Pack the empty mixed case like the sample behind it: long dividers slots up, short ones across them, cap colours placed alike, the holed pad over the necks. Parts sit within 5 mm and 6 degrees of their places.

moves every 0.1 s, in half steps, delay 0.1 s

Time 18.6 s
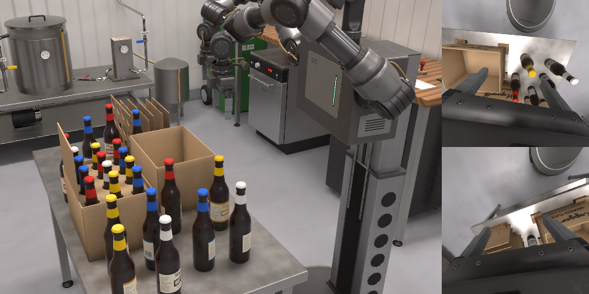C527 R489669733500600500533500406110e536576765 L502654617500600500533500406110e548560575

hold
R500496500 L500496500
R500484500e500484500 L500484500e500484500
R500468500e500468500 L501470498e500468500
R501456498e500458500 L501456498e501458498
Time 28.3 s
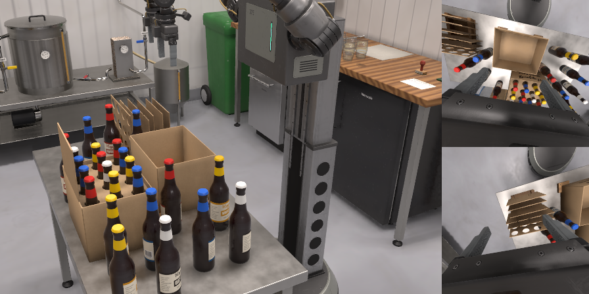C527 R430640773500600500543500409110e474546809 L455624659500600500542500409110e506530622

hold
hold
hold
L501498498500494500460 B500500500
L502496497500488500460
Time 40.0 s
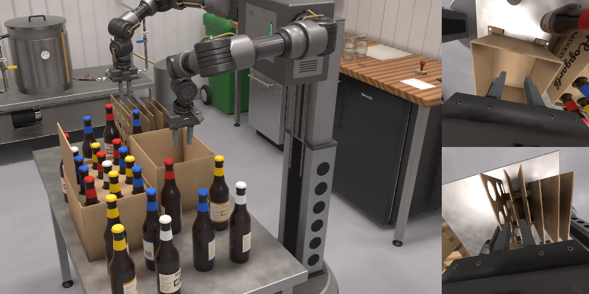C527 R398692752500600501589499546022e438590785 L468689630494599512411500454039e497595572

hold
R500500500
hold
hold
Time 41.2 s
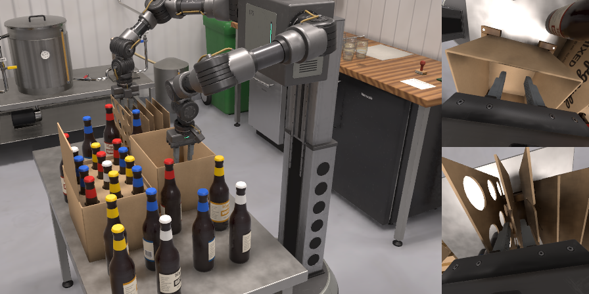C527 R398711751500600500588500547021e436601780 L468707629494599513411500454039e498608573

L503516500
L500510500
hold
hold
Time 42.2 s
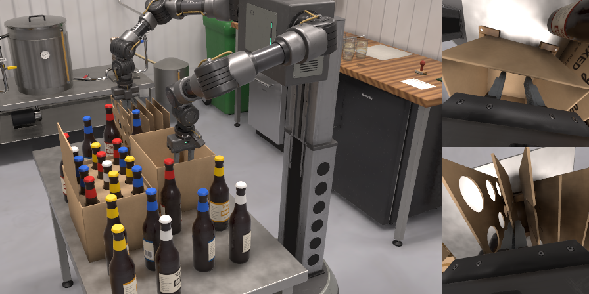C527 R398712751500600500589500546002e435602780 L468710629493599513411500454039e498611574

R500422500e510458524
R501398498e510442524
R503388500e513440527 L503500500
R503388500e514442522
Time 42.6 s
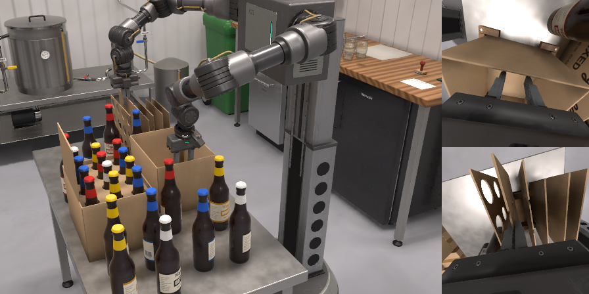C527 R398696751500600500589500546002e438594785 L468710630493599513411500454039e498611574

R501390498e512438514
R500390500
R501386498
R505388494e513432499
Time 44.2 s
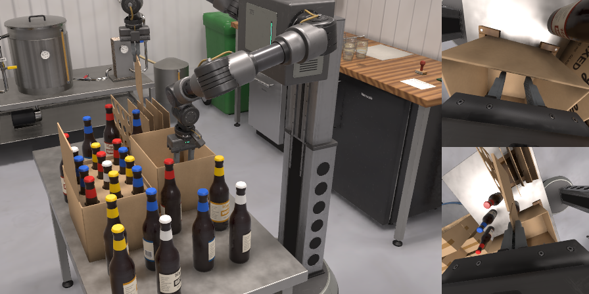C527 R421639708500600500597500524002e438554764 L468710629493599513411500454039e498611574

R553498400500510500500
R553500400498508499500
R551500399498506499500
R550504400498506499500e505494405
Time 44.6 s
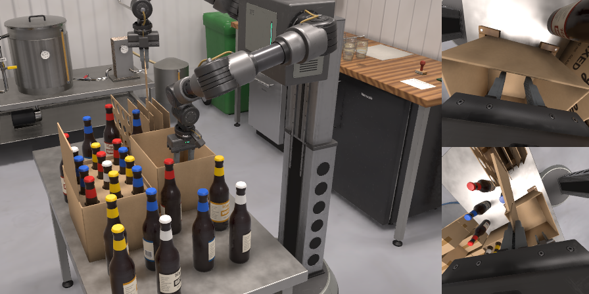C527 R432639686500600501599500517002e436552745 L468710629493599513411500454039e498611574

R548520406
R545542414500502500500
R536570430500502500500
R525586449
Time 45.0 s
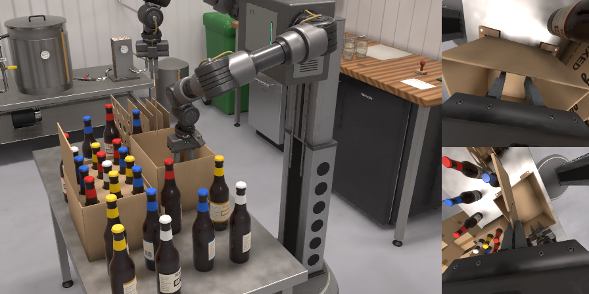C527 R443644666500600501599500514002e437554724 L469710629493599513411500454039e498611574

R514576471
R505552489
R504530498
R503514500
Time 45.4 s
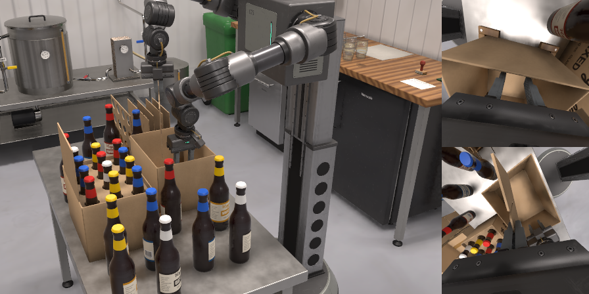C527 R447659658501600501599499513002e435565713 L468710629493599513411500454039e498611574

Re501498498
hold
hold
hold
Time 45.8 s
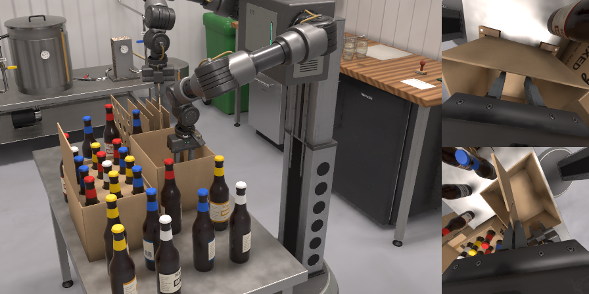C527 R447661658500600500599500513002e435566712 L468710629493599513411500454039e498611574

R499510502
R500524500
R498536499
R494546498499496502500
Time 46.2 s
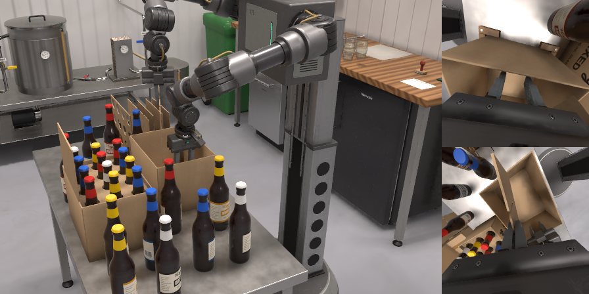C527 R447664658500600500599499513002e435568712 L468710629493599513411500454039e498611574

R491568496499490502500
R488588496500486500500e495560479
R486602495500486500500e498568476
R487604493497488500500e500570480
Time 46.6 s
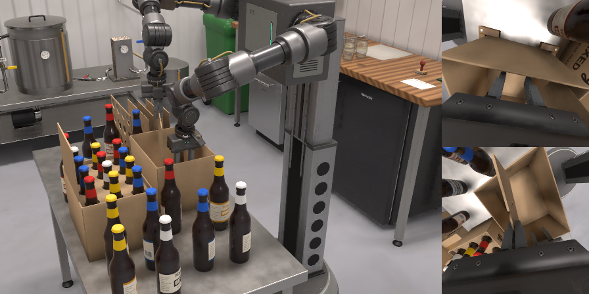C527 R445678657500600501598500520002e434578709 L468710629493599513411500454039e498611574

R491600496499492502500e499572484
R494586498499494502500e502566487
R499568502499488502500
R503552502498482503500
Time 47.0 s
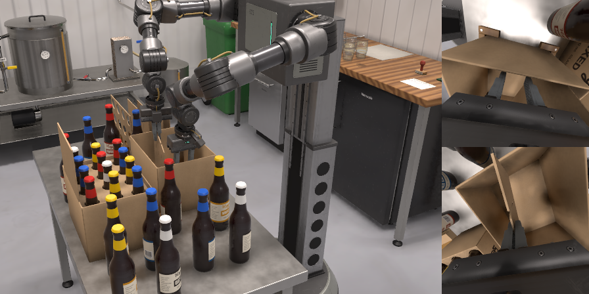C527 R443699656500600500596500526002e434593705 L468710629493599513411500454039e498611574

R505538504496478505500e500534503
R506532505498478506500e500538507
R506528505499482504500
R505524504499488504500
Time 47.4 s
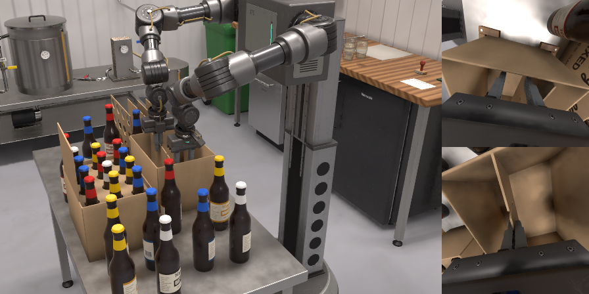C527 R444709657497600498591503541002e434601705 L468710629493599513411500454039e498611574

R502518501499494502500
R502516501500498500514
R502508501
R500498500
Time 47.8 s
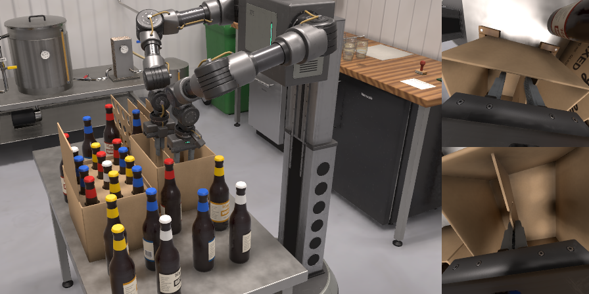C527 R444714658496600498589505546004e435605705 L468710629493599513411500454039e498611574

hold
R500494500
R500478500
R500458500500500500506
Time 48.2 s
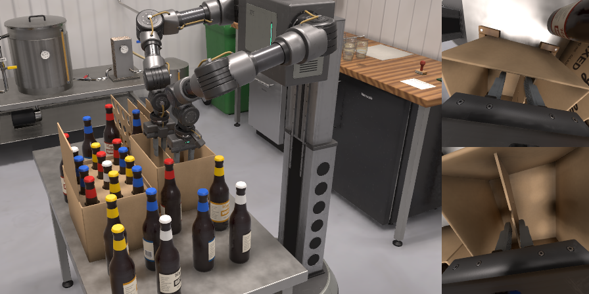C527 R444713658496600498589505546016e435605705 L468710629493599513411500454039e498611574

R502430501
R499408504e489426515
R493400520e490418527
R487404535e486420549
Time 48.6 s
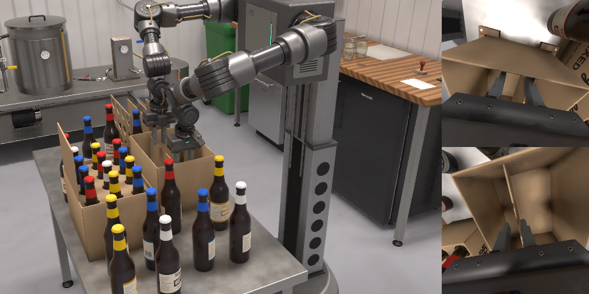C527 R444699658496600498589505546022e433594707 L468710629493599513411500454039e498611574

R481418558
R472432573501500498500
R467458587
R464482595
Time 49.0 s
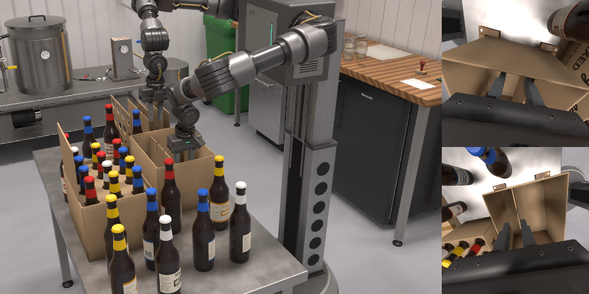C527 R440681669496600498589505546022e430579721 L468710629493599513411500454039e498611574

R464496597501500498500e494488594
R464500597502500497500
R462500596
R461500598501500498500e507512603
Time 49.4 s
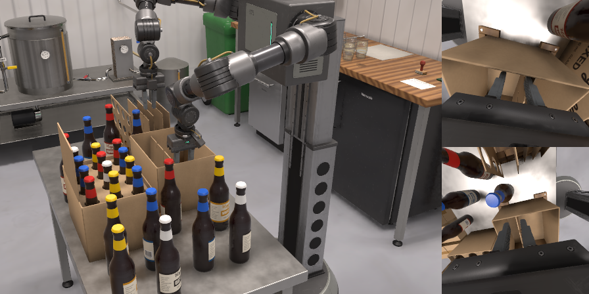C527 R432679690497600498589503546022e428576742 L468710629493599513411500454039e498611574

R463500599e513516605
R465502600501500498500e518514594
R463500599
R464498595
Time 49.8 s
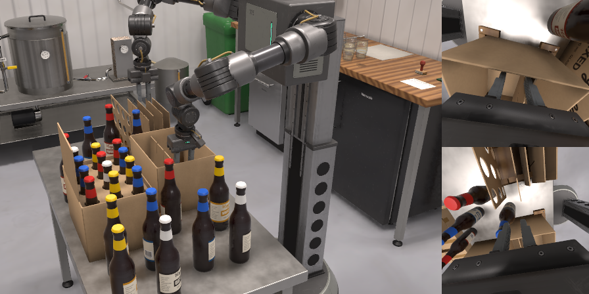C527 R423679711498600499589502546022e431579765 L468710629493599513411500454039e498611574

R462500596
R462502596501500498500e531520577
R463504599
R464514597
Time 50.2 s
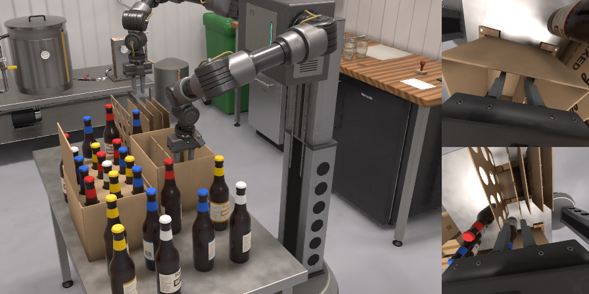C527 R415679732499600499589501546022e437581783 L468710629493599513411500454039e498611574

R468538585503500500500
R473558572e513542527
R479556549
R487544532
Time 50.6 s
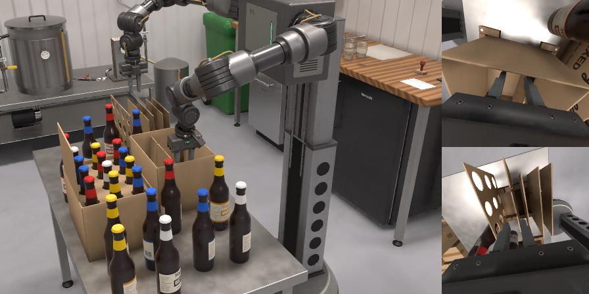C527 R408686751500600500589500546022e442588792 L468710630493599513411500454039e498611574

R493526517
R498512506
R502504501
hold
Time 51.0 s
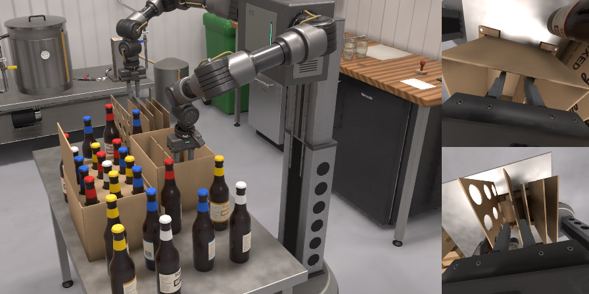C527 R406693756500600500589500546022e442592793 L468710629493599513411500454039e498611574

hold
hold
R500516500
R500536500
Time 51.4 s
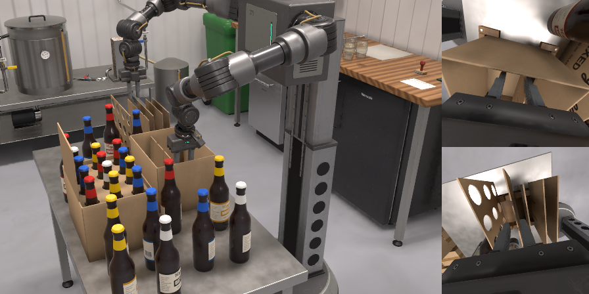C527 R406693756500600500589500546022e442592793 L468710629493599513411500454039e498611574

R500562500
R500576497
R500568500
R500548500
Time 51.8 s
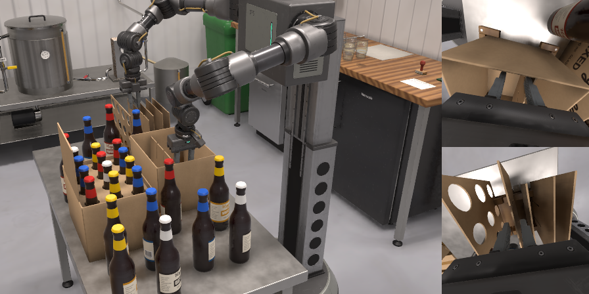C527 R406707756500600500589500546022e440598790 L468710629493599513411500454039e498611574

R501522498
R503506500
hold
R500500500500500500478
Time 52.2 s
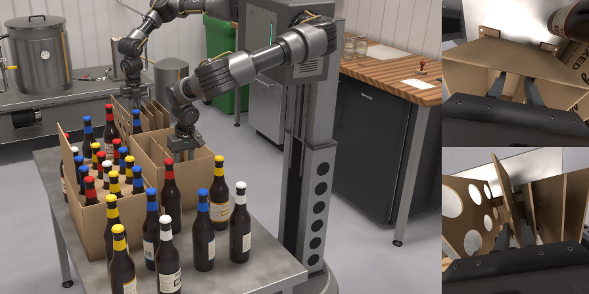C527 R406712756500600500589500546022e440602788 L468710629493599513411500454039e498611574

hold
hold
hold
hold
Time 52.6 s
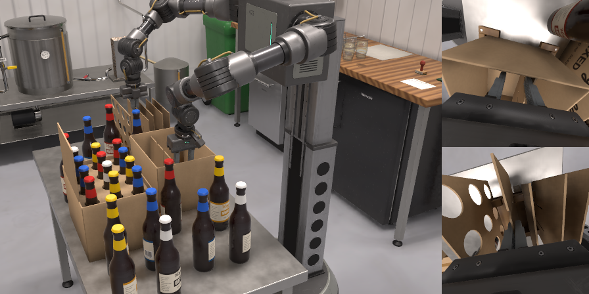C527 R406712756500600500589500546003e439602788 L468710629493599513411500454039e498611574

hold
R500494500
R500478500
R500454500
R501424498e510454520
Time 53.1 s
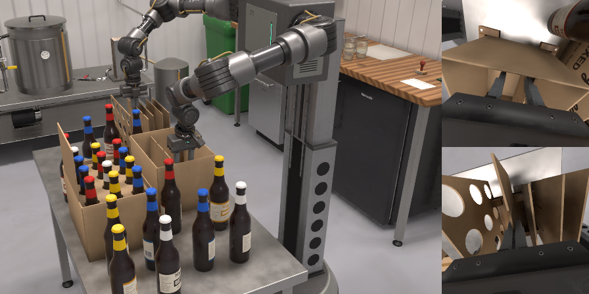C527 R406710756500600500589500546002e440601789 L468710629493599513411500454039e498611574

R502402497e512446524
R507394490500498500500e514446522 Le501500498
R514396478500496500500e511450513
R521400464501494498500
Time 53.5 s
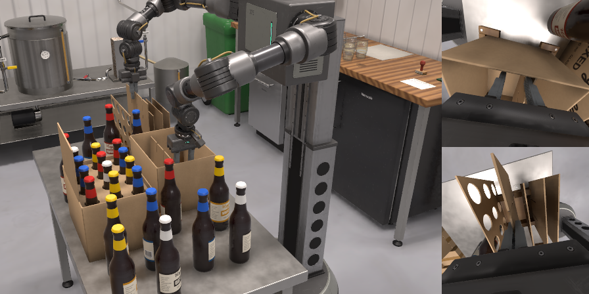C527 R406691755500600500588500547002e442591794 L468710629493599513411500454039e498611574

R529406449500490497500
R533412437500488497500
R539420429501488498500e488448469
R542434422500486500500e484442457
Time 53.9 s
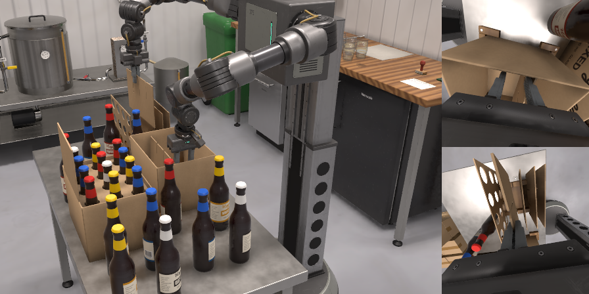C527 R412670745500600500585500552002e443581793 L468710629493599513411500454039e498611574

R548448414500486500500e480450446
R550470408501486498500e472468436
R552490404500486497500e469480426
R553500403498486499500e470486419
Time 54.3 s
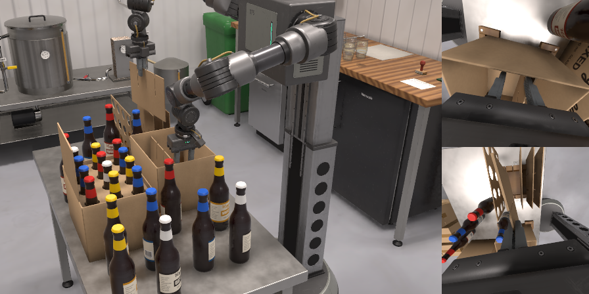C527 R422659727499600501580500560002e439571782 L468710629493599513411500454039e498611574

R552500404498488499500e473488414
R553500403498490499500e476488404
R555500404500490500500
R553498403500492500500
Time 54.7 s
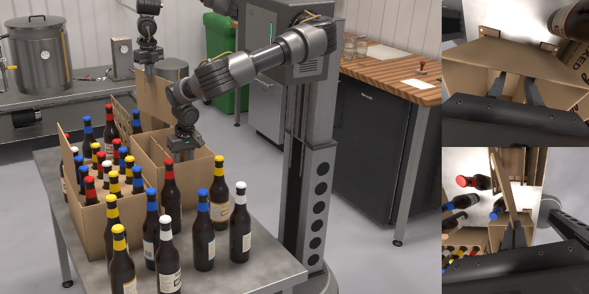C527 R433659706500600500574500567002e433568763 L468710629493599513411500454039e498611574

R552500404500492500500
R552500404498494499500
R551500406498494499500
R550498408e511494397
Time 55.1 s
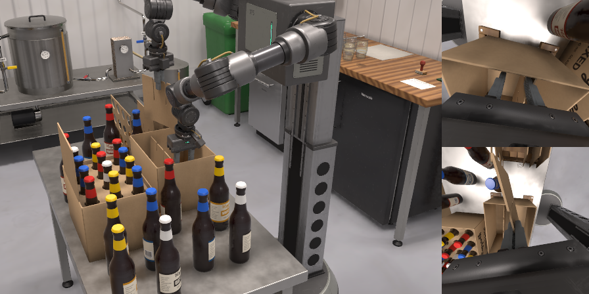C527 R445659685500600500570500572002e430567740 L468710629493599513411500454039e498611574

R548500414500498500500e516492403
R539500432500498500500
R528500451
R514504473
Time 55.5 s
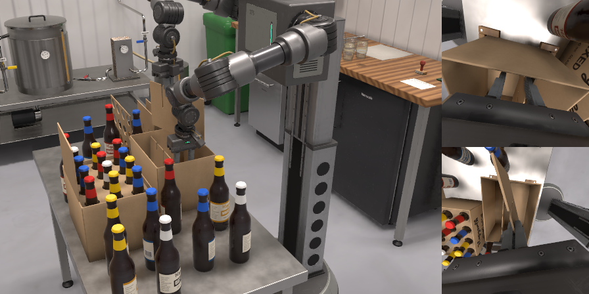C527 R455659667500600501568499573002e433566719 L468710629493599513411500454039e498611574

R504510491
R501510498
R500506500
hold
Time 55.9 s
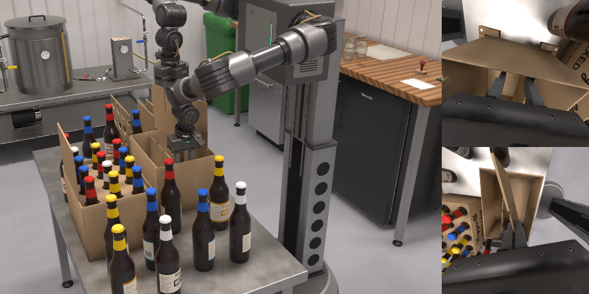C527 R457661663500600500568500573002e434568714 L468710629493599513411500454039e498611574

hold
hold
hold
hold
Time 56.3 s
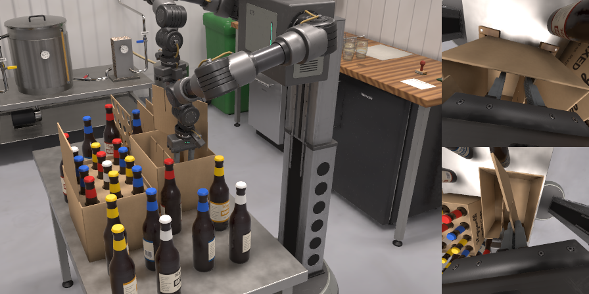C527 R457661663500600500568500573002e434568714 L468710629493599513411500454039e498611574

R500500500
R500506500
R500518500
R502530501
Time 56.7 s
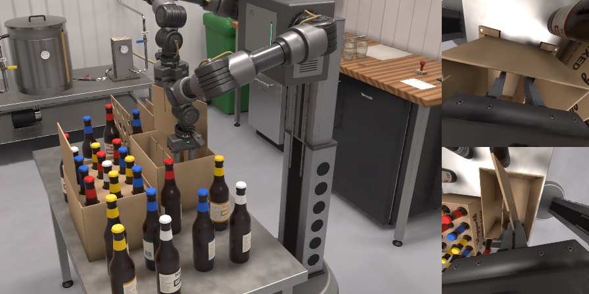C527 R457662663500600500568500573002e434568714 L468710629493599513411500454039e498611574

R503540502500502500500
R506556505499506502500
R510578507499512502500
R513596509498514499500e494574488
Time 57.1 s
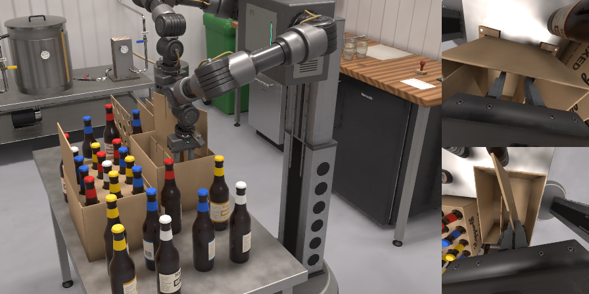C527 R458671664500600500569500572002e433575713 L468710629493599513411500454039e498611574

R513604507498514499500
R509602504500510500500
R508594506500506500500
R505578504500510500500
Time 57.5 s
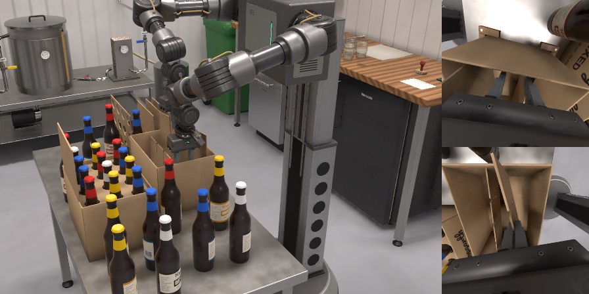C527 R460692665500600500576499565002e432593710 L468710629493599513411500454039e498611574

R499560502500516500500
R496544499501520498500
R494536498502522494500
R495530496502520494500e504520498
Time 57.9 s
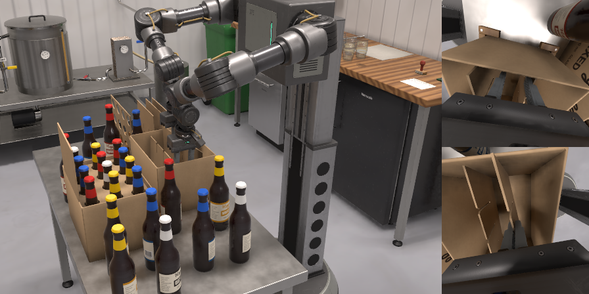C527 R460707666501600501583499556002e433605710 L468710629493599513411500454039e498611574

R495524496502514497500
R497520498501510498500
R497518500
R499512502502504501514
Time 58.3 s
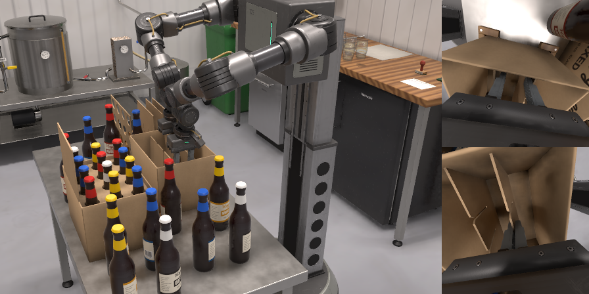C527 R459712665505600502588495547002e434609710 L468710629493599513411500453038e498611574

R497502500
hold
hold
R502486501
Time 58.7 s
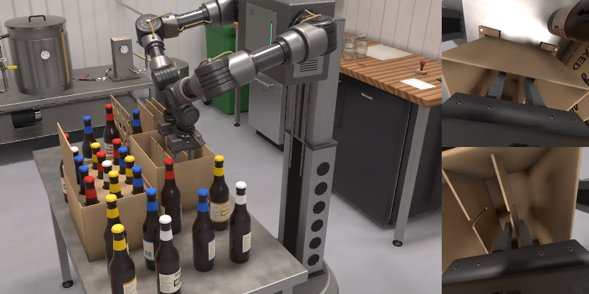C527 R459713665504600502589495546016e434610709 L468710629493599513411500454039e498611574

R502464501
R500436500500500500506
R500410503
R493410517
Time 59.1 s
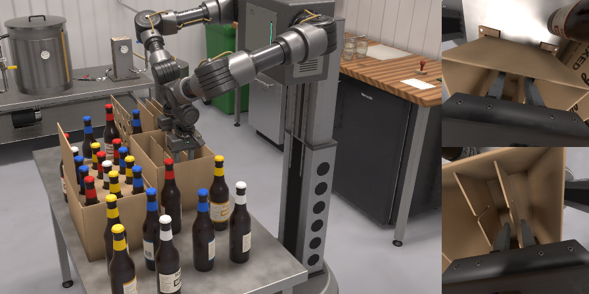C527 R459706665504600502589495546022e433605710 L468710629493599513411500454039e498611574

R483436540e484442543
R472468566500500500500
R458488588
R452498601
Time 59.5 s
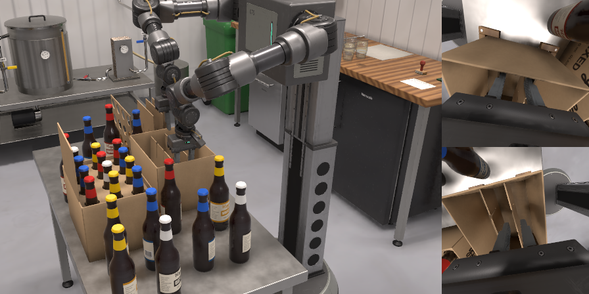C527 R455692673504600502589496546022e429593720 L469710629493599513411500454039e498611574

R452500604499500502500
R453500602
R456500602e505486610
R455500600500500503500
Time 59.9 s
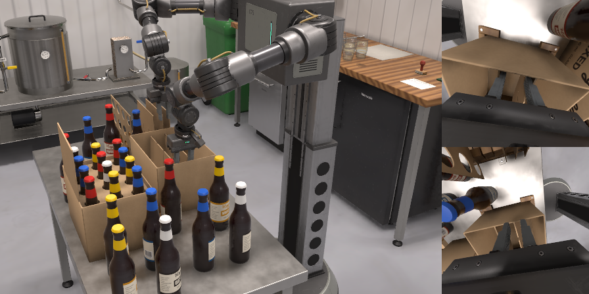C527 R445692695503600501589497546022e427592744 L468710629493599513411500454039e498611574

R453500602
R453500602
R453500602499500502500
R453500602
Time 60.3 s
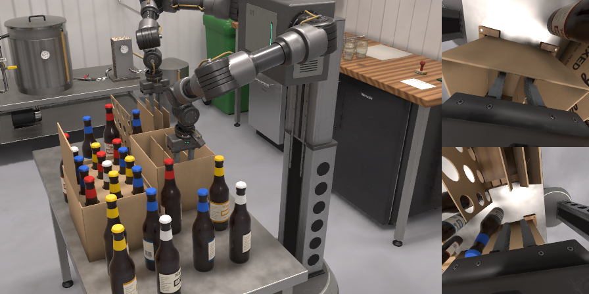C527 R435692717502600501589498546022e431590768 L468710629493599513411500454039e498611574

R455500600
R456500599500500503500
R456500594
R464502577
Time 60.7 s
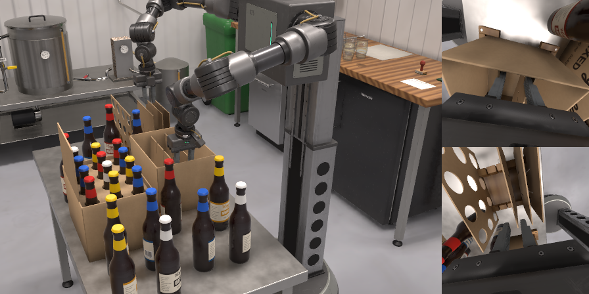C527 R424692739501600500589499546022e439590788 L468710629493599513411500454039e498611574

R476506550
R487506525
R495504511
R498502506499500502500
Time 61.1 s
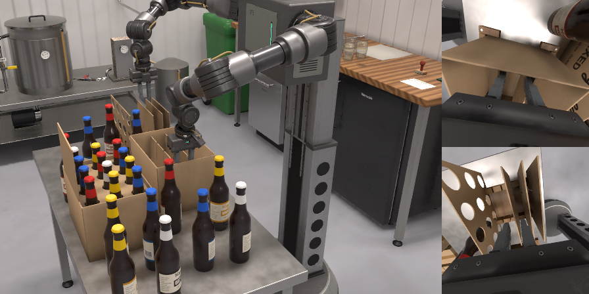C527 R418693751501600500589499546022e444591796 L468710630493599513411500454039e498611574

hold
R500500500
hold
hold
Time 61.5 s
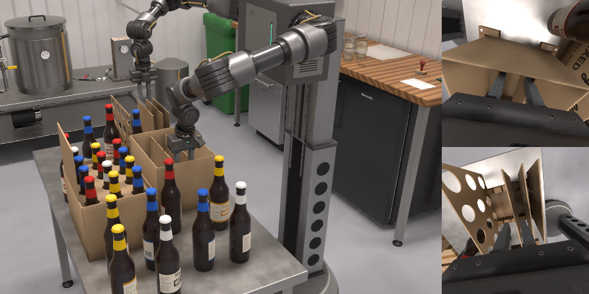C527 R418693752500600500589500546022e445592797 L468710629493599513411500454039e498611574

hold
hold
R501498498
hold
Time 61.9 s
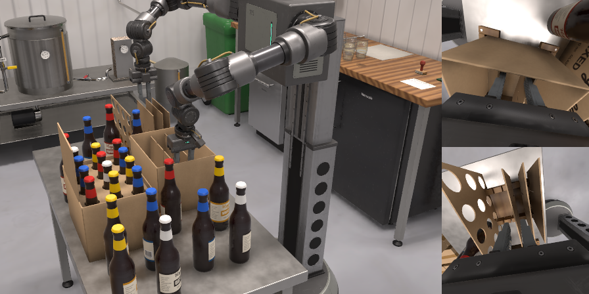C527 R418693752500600500589500546022e445592797 L468710629493599513411500454039e498611574

hold
hold
R501518498
R500538500
R499562502
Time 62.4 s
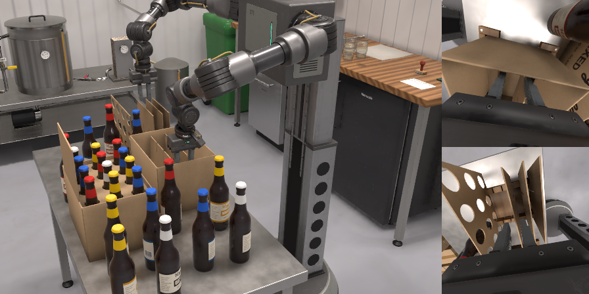C527 R418695751500600500589500546022e444592796 L468710629493599513411500454039e498611574

R500576500
R502568501
R500548500e497536490
R500524500e501522498
